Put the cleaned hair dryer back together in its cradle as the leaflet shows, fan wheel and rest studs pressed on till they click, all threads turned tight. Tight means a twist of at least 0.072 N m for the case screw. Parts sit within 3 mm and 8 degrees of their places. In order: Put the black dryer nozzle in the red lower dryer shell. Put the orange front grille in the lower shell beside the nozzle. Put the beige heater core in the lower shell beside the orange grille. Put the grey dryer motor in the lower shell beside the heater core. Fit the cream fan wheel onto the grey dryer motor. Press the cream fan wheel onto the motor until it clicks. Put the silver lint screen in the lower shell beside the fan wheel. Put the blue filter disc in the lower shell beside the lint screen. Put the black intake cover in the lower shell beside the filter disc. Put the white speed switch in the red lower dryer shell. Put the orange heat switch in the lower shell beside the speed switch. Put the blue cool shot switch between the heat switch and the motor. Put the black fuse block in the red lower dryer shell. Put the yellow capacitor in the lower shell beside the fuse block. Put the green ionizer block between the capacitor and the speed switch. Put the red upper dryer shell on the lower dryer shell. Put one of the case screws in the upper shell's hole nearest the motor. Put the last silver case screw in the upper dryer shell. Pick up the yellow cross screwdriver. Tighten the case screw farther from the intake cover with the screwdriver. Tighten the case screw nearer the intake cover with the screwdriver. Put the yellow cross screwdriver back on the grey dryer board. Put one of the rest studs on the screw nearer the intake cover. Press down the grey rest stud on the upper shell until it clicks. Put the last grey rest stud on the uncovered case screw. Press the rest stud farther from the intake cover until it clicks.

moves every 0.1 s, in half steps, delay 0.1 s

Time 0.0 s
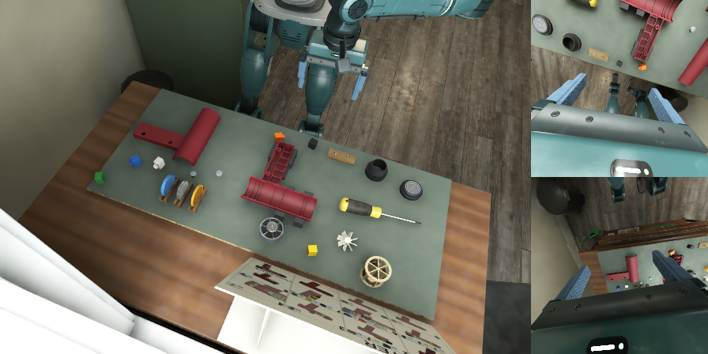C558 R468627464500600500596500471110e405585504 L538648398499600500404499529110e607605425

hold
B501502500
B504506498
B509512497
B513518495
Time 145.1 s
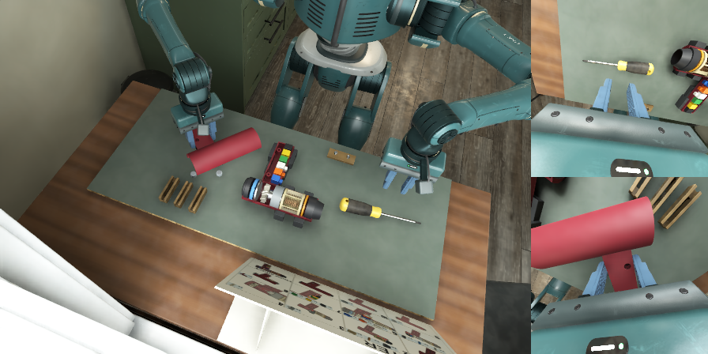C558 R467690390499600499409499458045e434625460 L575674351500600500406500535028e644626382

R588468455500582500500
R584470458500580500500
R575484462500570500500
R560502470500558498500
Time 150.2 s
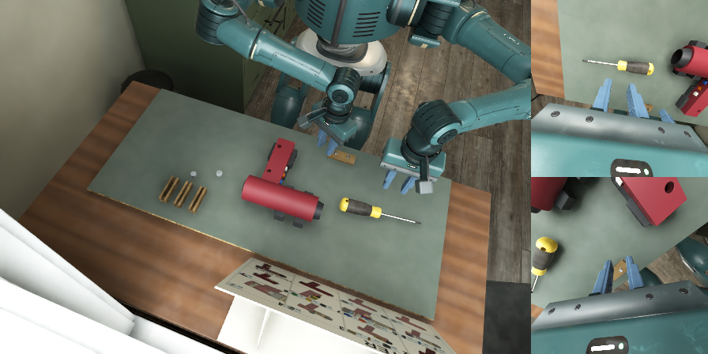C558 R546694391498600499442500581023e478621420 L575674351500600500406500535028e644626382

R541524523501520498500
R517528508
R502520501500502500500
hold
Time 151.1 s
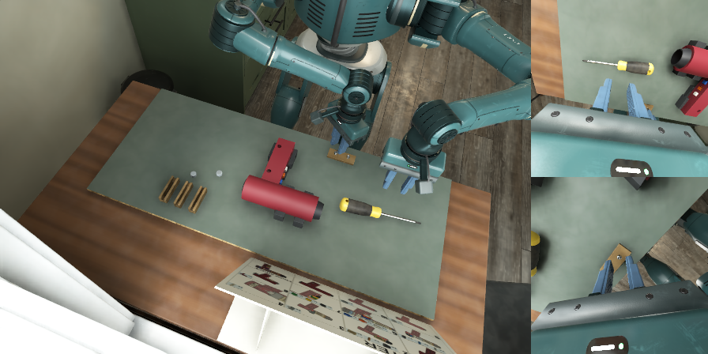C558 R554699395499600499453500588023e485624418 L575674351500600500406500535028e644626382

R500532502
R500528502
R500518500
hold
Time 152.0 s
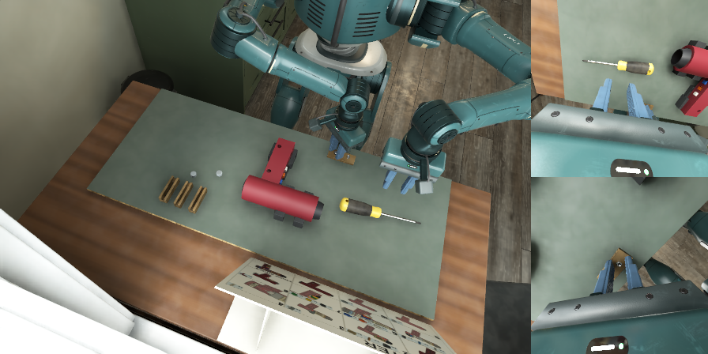C558 R554706395499600499453500588016e486627417 L575674351500600500406500535028e644626382

hold
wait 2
R500498500500500500497
hold
R500500500
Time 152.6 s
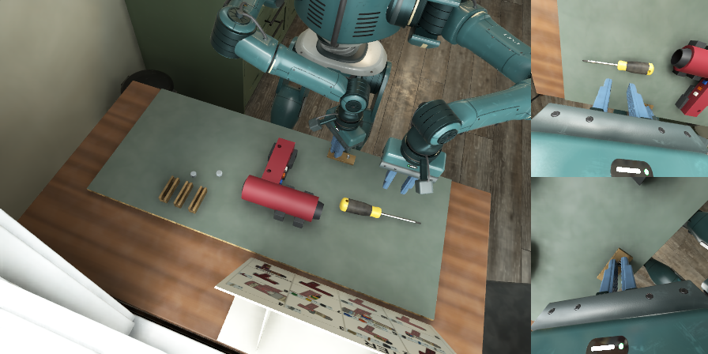C558 R554706395499600499453500588008e486627417 L575674351500600500406500535028e644626382

hold
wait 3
R500484500
R498468499
R477458489
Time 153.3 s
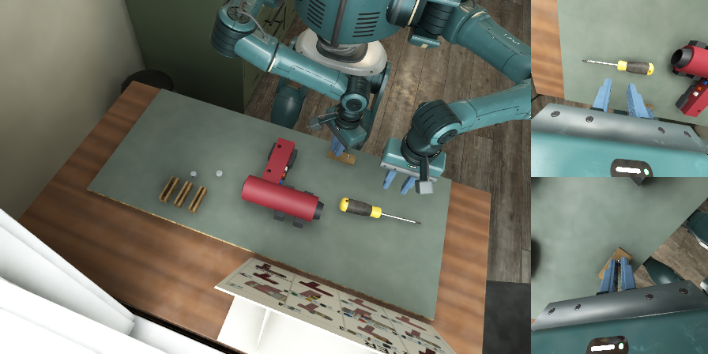C558 R554703395499600499453500588008e486627417 L575674351500600500406500535028e644626382

R451458477
R423460464
R406466454
R397470452
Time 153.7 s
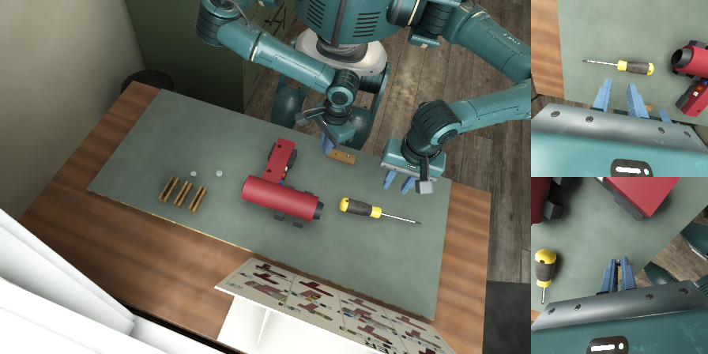C558 R542695390499600499453500588008e478622420 L575674351500600500406500535028e644626382

R397472452
R397470452
R401472453
R411482457
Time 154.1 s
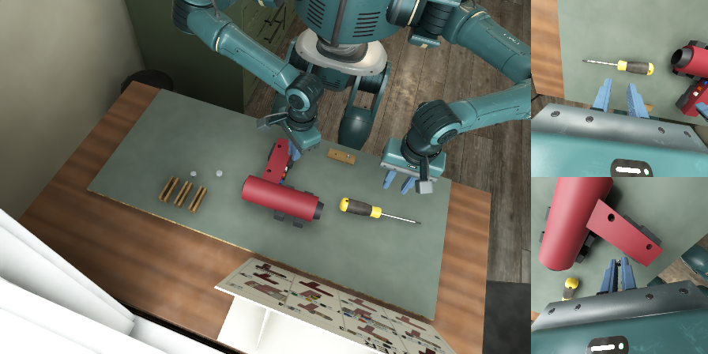C558 R520689380499600499453500588008e465620427 L575674351500600500406500535028e644626382

R427496465
R458514480
R483526492
R500520500
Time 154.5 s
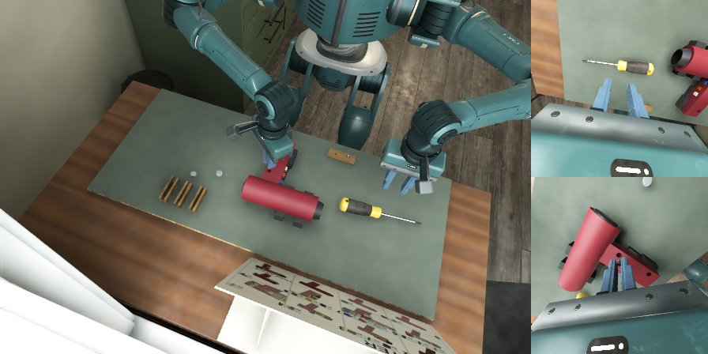C558 R507689374499600500453500588008e459621430 L575674351500600500406500535028e644626382

R502508500
hold
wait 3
R500504500500500502500
R500512500
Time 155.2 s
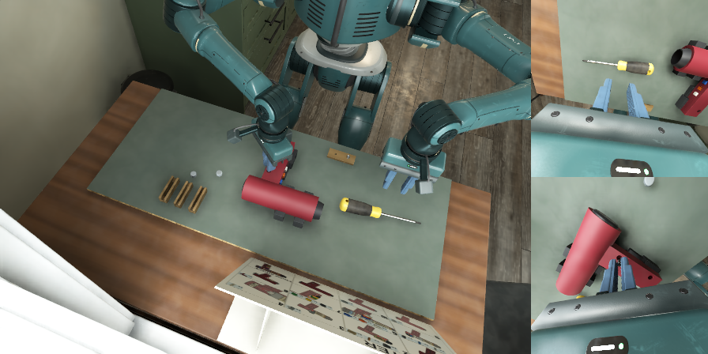C558 R507691373499600499453500588008e459623430 L575674351500600500406500535028e644626382

R500518500502500501500e507504494
R500522500e503506497
R500520500e503504497
R500514500
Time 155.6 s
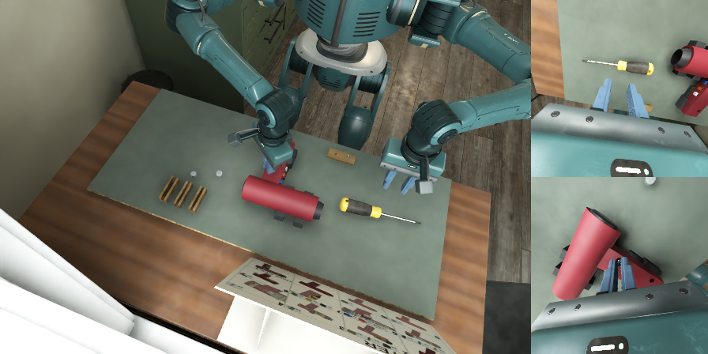C558 R507694373498600500453499588008e460623429 L575674351500600500406500535028e644626382

hold
hold
R500500500500500500508
hold
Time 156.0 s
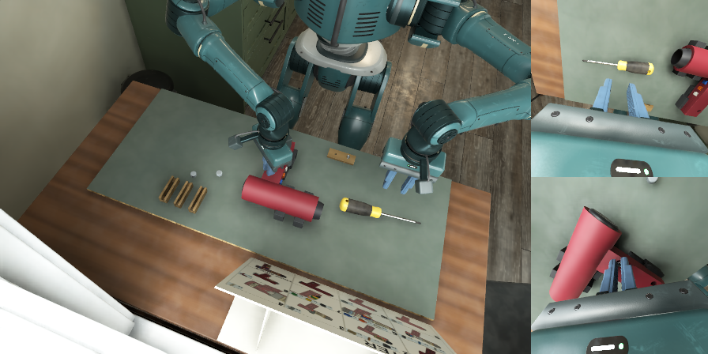C558 R507696373498600500453499588008e460624429 L575674351500600500406500535028e644626382

hold
hold
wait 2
R500484500 L497506511500506500495
R496466501 L490514527500514500500
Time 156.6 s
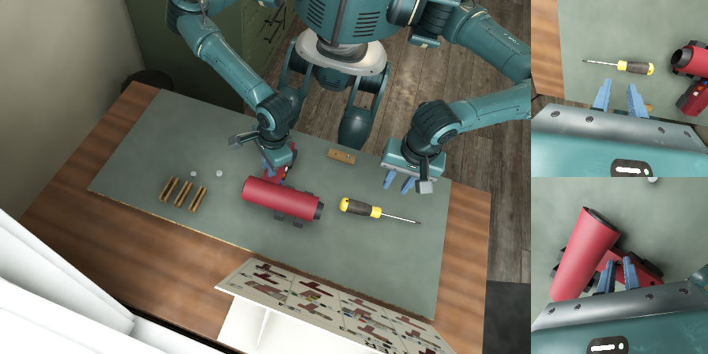C558 R507696373498600500453499588016e460624429 L575674351500600500406500535028e644626382

R473450509 L484524550500524500500
R445448520 L476532568500534500500
R415454532498500499500 L470540586500542500500
R397464541 L466546600502548500500
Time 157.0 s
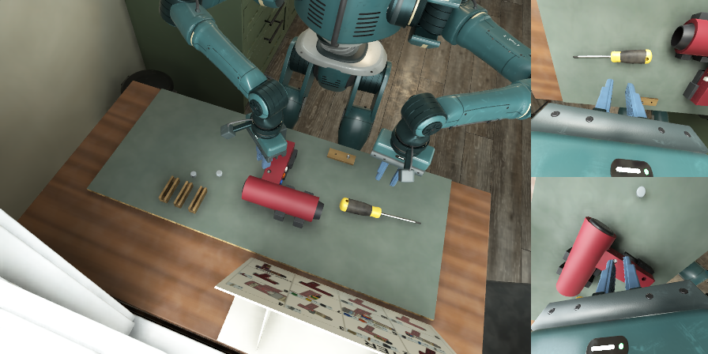C558 R502687375498600500453499589016e456619433 L572679361500600500413500550023e645628382

R389470543 L465548604502552500500
R387470541 L464550602500552500500e472514487
R398472538 L469544590500546500500
R410476535500500498500 L476538574500538500500
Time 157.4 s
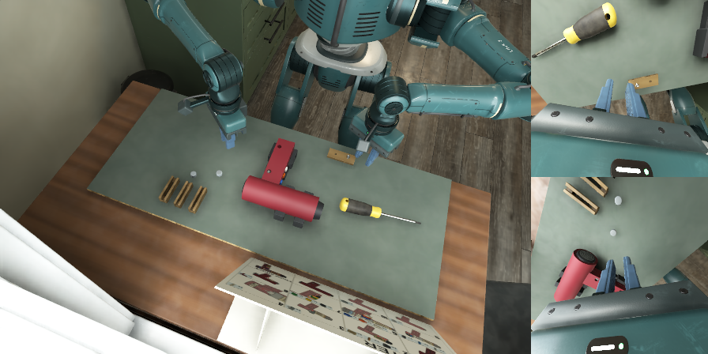C558 R479679384498600499453500588016e442617449 L565689382500600500437500578023e641632380

R432482526 L485538547502522500500
R454488516 L493536520502510500500
R479494507 L499522504
R492498502 L500508500
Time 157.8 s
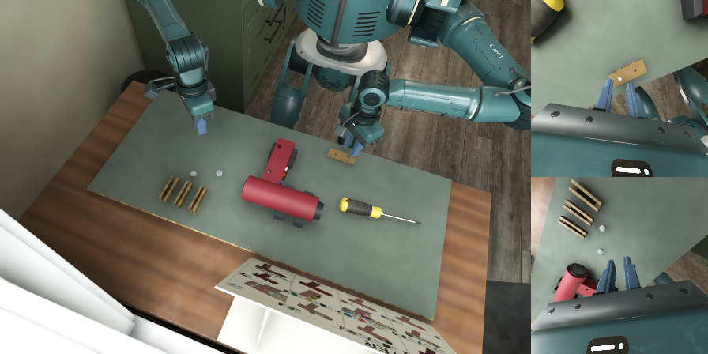C558 R464675390500600499453501588016e435618460 L562697393500600500453500588023e635636378

hold
hold
hold
hold
L500512500
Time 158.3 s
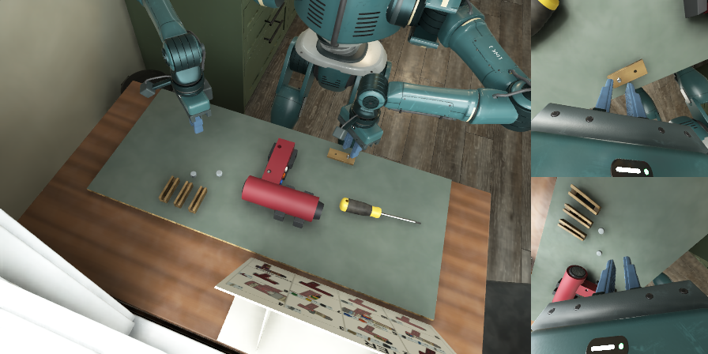C558 R463675390499600499453500588016e435618461 L562698393500600500453500588023e635636378

L501524498499500502500
L502530500
L500528500
L498518500
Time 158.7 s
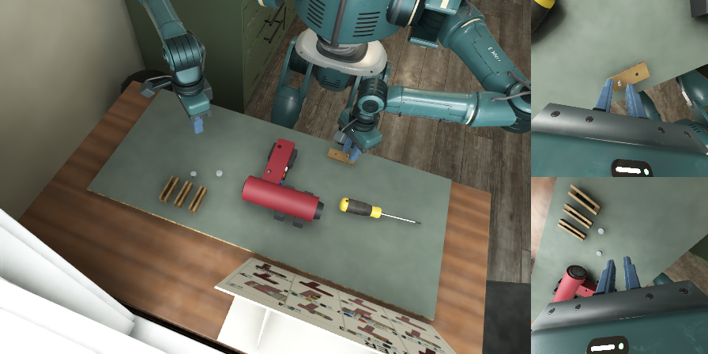C558 R463675390499600499453500588016e435618461 L562702393499600500453500588023e636638378

L500508500
hold
hold
L500498500500500500485
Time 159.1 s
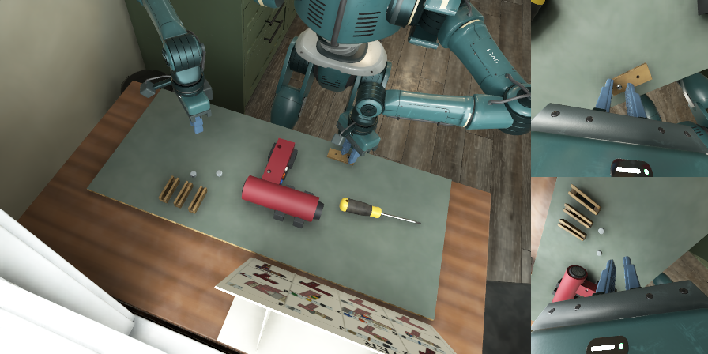C558 R463675390499600499453500588016e435618461 L562705393499600500453500588023e635640378

hold
hold
hold
L500500500500500500497
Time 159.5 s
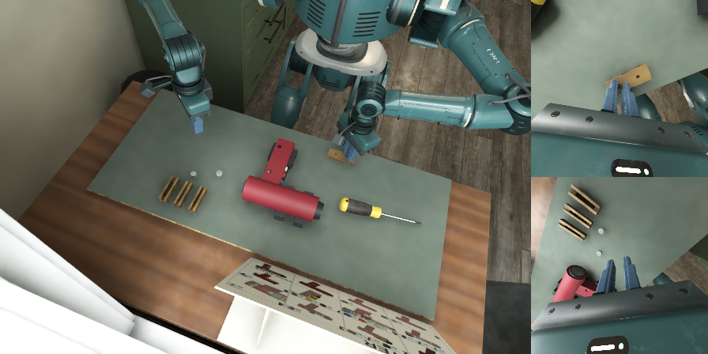C558 R463675390499600499453500588016e435618461 L562705393499600500453500588008e635639378

hold
hold
hold
L500486500
L496472499
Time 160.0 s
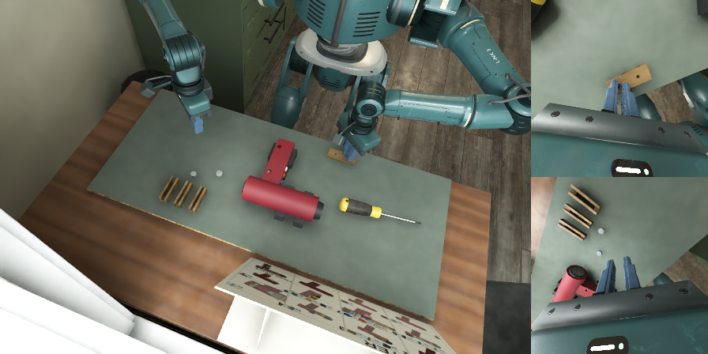C558 R463675390499600499453500588016e435618461 L562705393499600500453500588008e635639378

L477462500
L453458502
L426460500
L403466502e398478481
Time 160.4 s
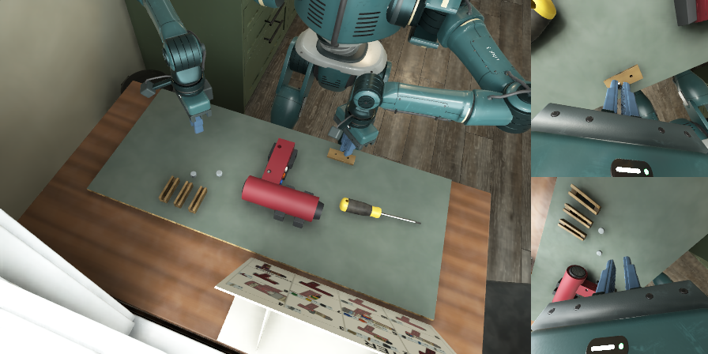C558 R463675390499600499453500588016e435618461 L557697393499600500453500588008e631636376

Re502494500 L395472502
L391472501
L395472500
L397474501500500500500
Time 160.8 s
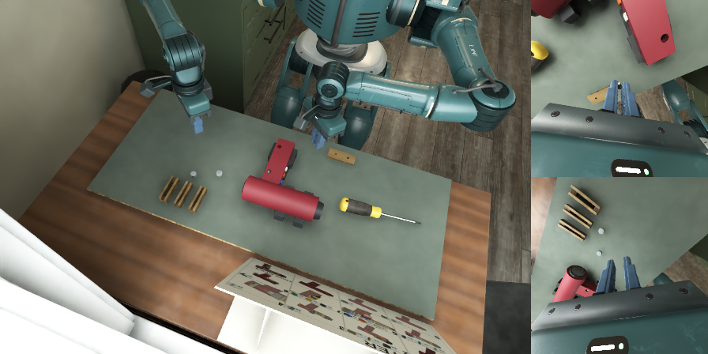C558 R463675390499600499453501588016e435617461 L536691393500600500453500588008e609632374

L408482503
L424492501
L454510499
L484524500
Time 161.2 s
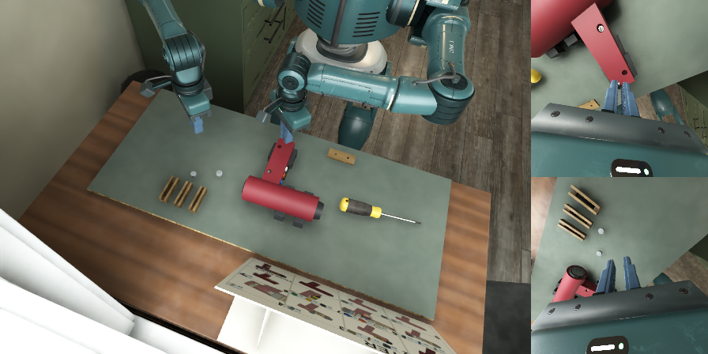C558 R463675390499600499453500588016e435617461 L517687394500600500453500588008e590631377

L500520500
hold
hold
hold
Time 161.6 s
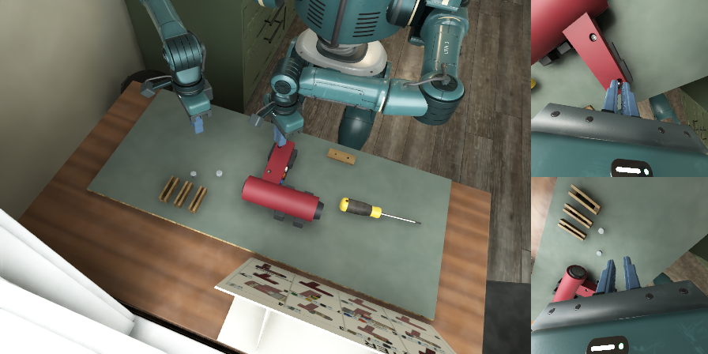C558 R463675390499600499453500588016e435617461 L514690394500600500453500588008e588633378

hold
L500502500
L500504500
L500512500
L500518500
L500522500
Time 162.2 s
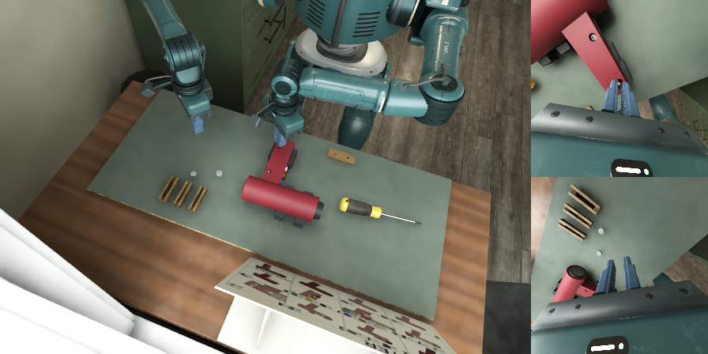C558 R463675390499600499453500588016e435617461 L514691394500600500453500588008e588633377

L500520498
L500514500
hold
hold
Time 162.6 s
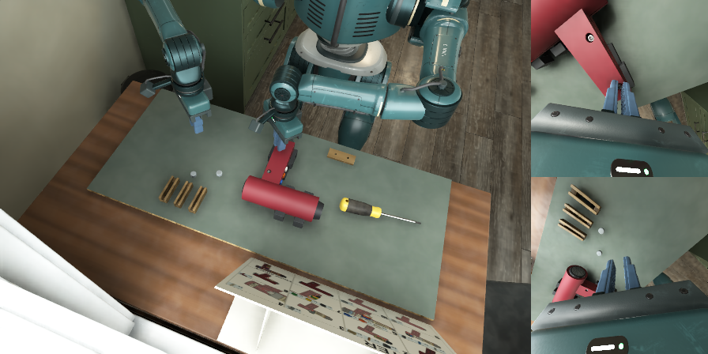C558 R463675390499600499453500588016e435617461 L514695394500600500453500588008e588635378

L500500500
L500500500500500500508
hold
hold
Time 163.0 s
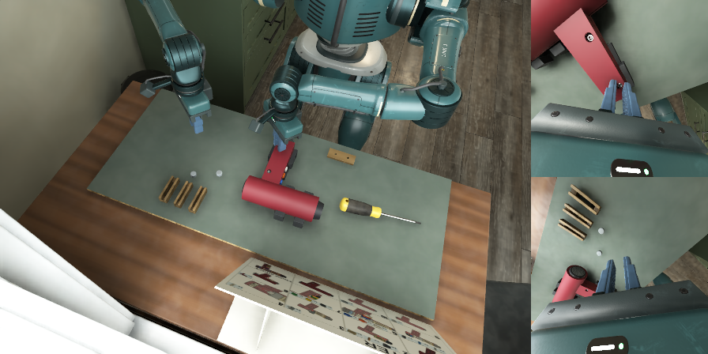C558 R463675390499600499453500588016e435617461 L514695394500600500453500588016e588635378

hold
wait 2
L501484498500498500500
L507470494500490500526
L524472481500468500500
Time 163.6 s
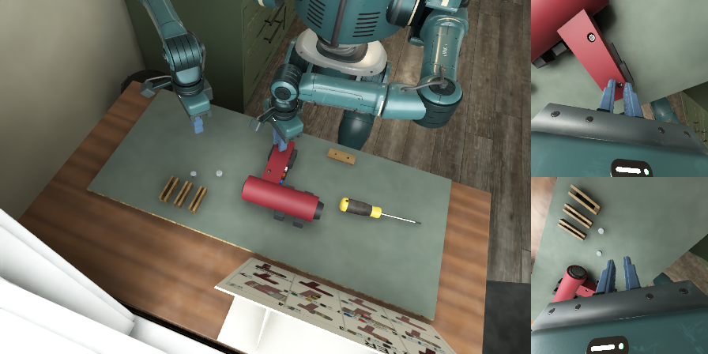C558 R463675390499600499453500588016e435617461 L515693394500600500452500588017e588635377

L545486468500446500500
L561496456500428500500
L568498452500420502500
L572498449500416500500
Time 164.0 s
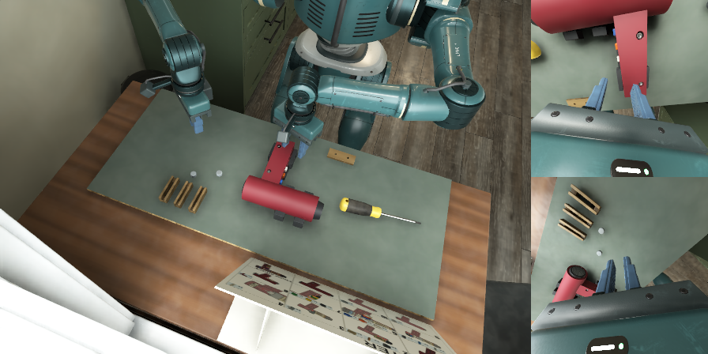C558 R463675390499600499453501588016e435617461 L525690386500600500420500560042e597633375

L572498449502416500500
L572500449502416500500
L572500451500414500500
L572500449500414500500
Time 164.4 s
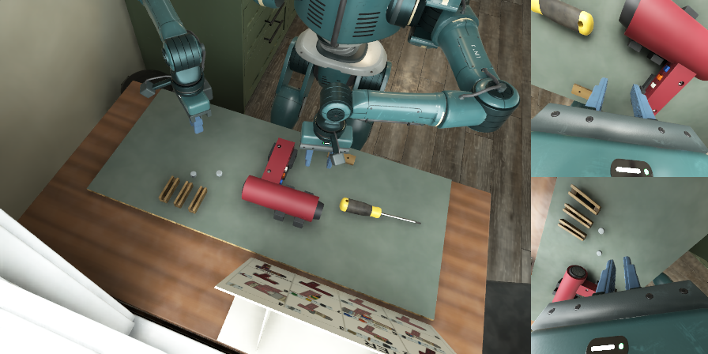C558 R463675390499600499453501588016e435617461 L540690375499600500400499503042e613633374

L572498449500416500500
L570498451500416500500e561494511
L570498451500416498500e559494514
L572498449500416498500e555496515
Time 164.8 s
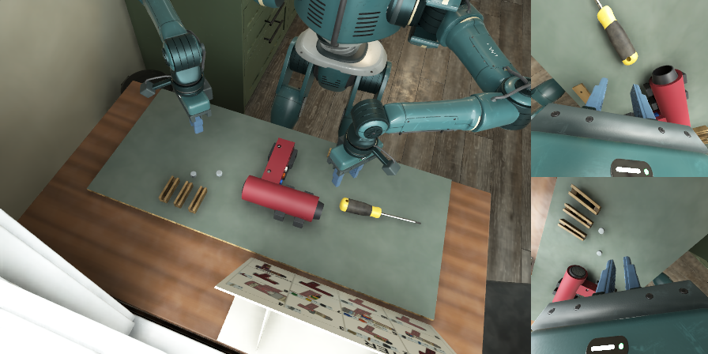C558 R463675390499600499453501588016e435617461 L555689365499600500418499443042e628633376

L570500449500418500500e550498516
L565500455500422500500
L558504460500432500500
L535514475500456500500
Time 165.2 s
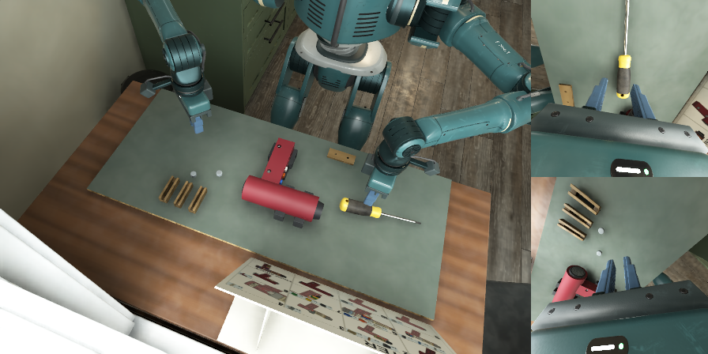C558 R463675390499600499453500588016e435617461 L569690354499600500463500407042e639632379

L517526487500480500500
L505520495500494500500
hold
hold
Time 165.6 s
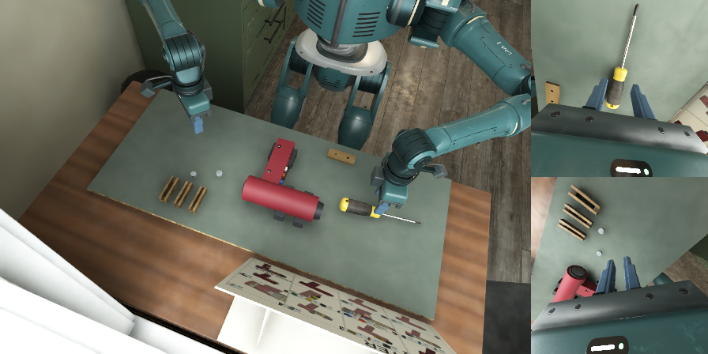C558 R463675390499600499453500588016e435617461 L572693351499600500477500403042e642634380

hold
L500500500
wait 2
L500514500
L500530500
L500544500
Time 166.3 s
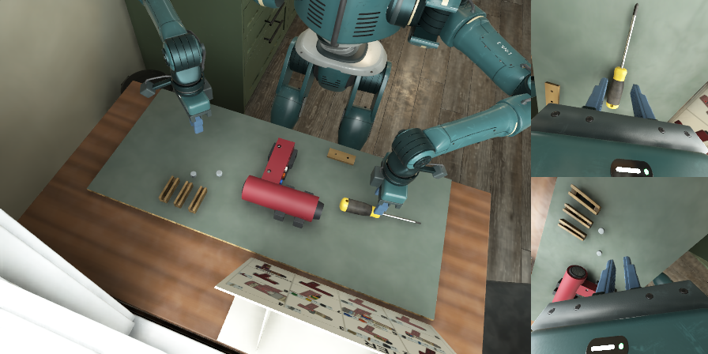C558 R463675390499600499453500588016e435617461 L572694352499600500477500403042e642634380

L500548500498500500500
L500546500
L499536502
L500520500500500500500
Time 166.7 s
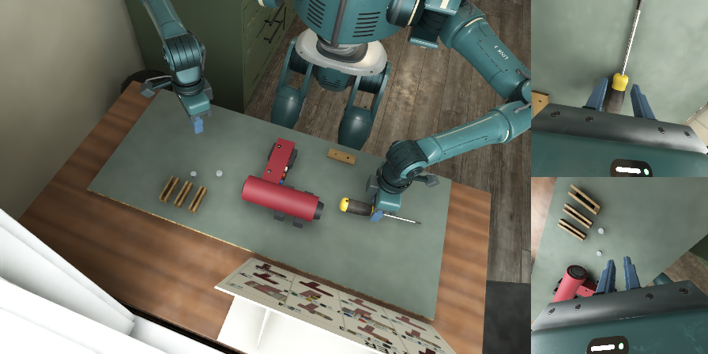C558 R463675390499600499453500588016e435617461 L572703352499600500477499403042e642638380

L500508500
hold
hold
L500500500500500500480
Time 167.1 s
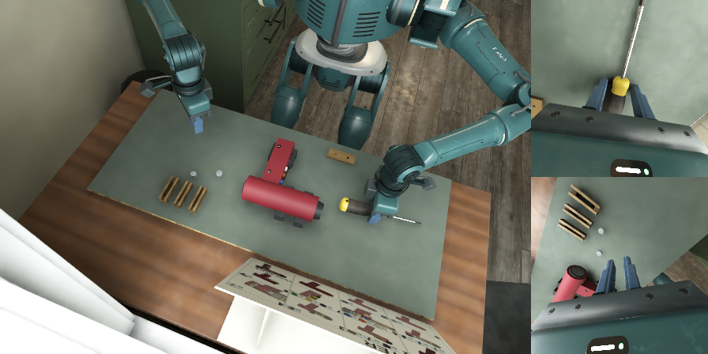C558 R463675390499600499453500588016e435617461 L572706352499600500477499403042e641639380

hold
hold
hold
hold
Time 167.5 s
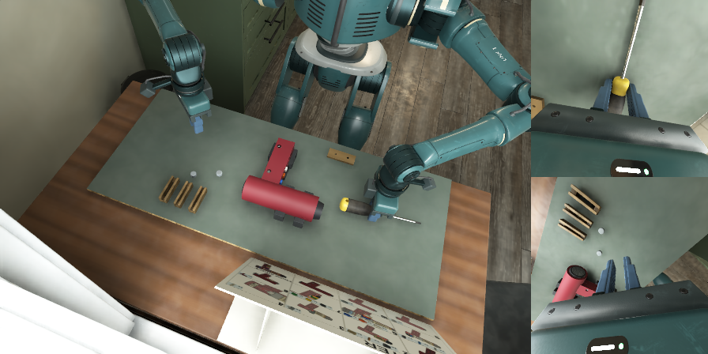C558 R463675390499600499453500588016e435617461 L572706352499600500477499403027e641639380

hold
L500500500500500500492
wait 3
L500500500500500500504
hold
hold
R513492503497496495532 L500484500
R526482504491492490500 L498466500
R545468507483488482500 L489444507503502503500
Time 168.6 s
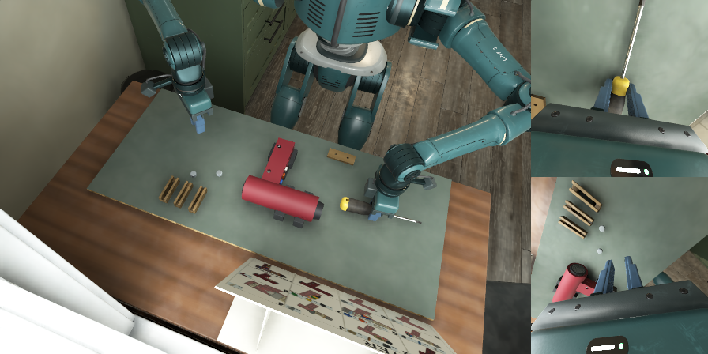C558 R465674390502600497452503587025e435617461 L572704351499600500477499403027e641639380

R561460511477484475500 L473434517506506509500
R576448514469478469500 L443434535513514517500e486480493
R586440515464476466500 L416446552519520524500e472488488
R591436516460476465500 L404452560520522528500e464498487
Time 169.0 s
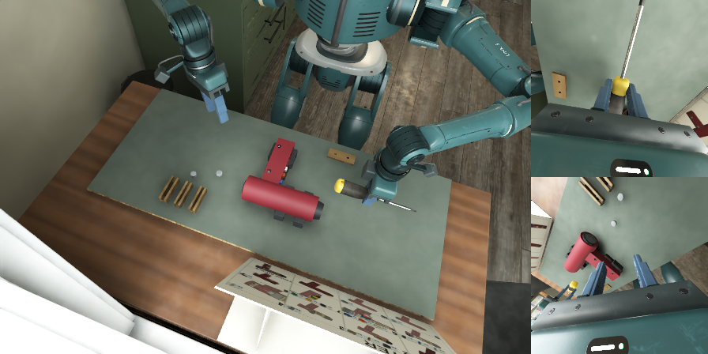C558 R479665393522595480444529577048e432618469 L564691357490599507470503405027e640635380

R591436516459478467500 L400454561519522532500e462506487
R582440514462480471500 L400452561519524534500e464506489
R571448513467482475500 L400452563517524535500e460514490
R550464508475488482500 L402452560515522535500e458516490
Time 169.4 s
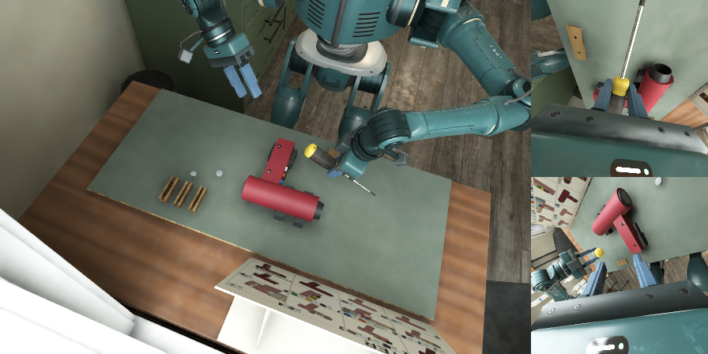C558 R495653396544581462443558558048e429621478 L545682369473594522455507411027e632635377

R534476506482492488500 L405454557515520535500
R517488504 L414458551512516532500
L428462543509514529500
R500500500500500498500 L449472534507510521500
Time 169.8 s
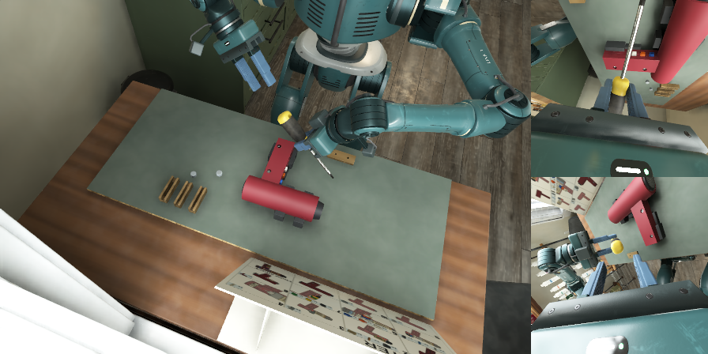C558 R503647397554571455445570545048e428622481 L524672382454581537440503420027e623638375

L466482521505506513500
R500500500 L482492511502502508500
hold
hold
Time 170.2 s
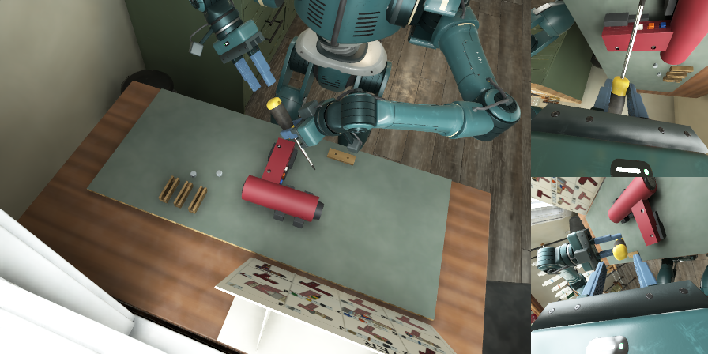C558 R503647397555570455446571545048e428622481 L517668386449575542436499423027e619641375

hold
hold
R509512494
R517522485
R524532480
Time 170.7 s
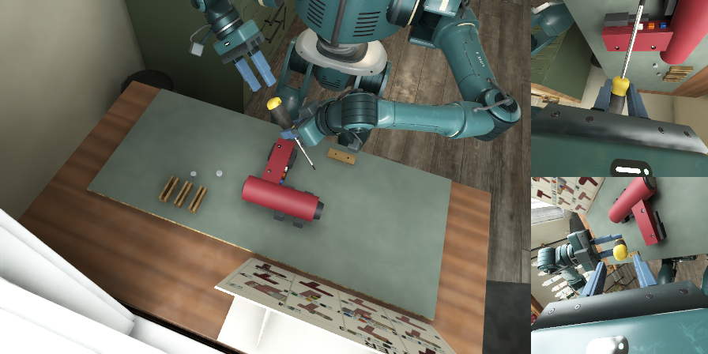C558 R504648396555570455446571545048e428622480 L518668386449575542436499423027e619641375

R527536477
R531540476
R529540476498502500500
R524534481
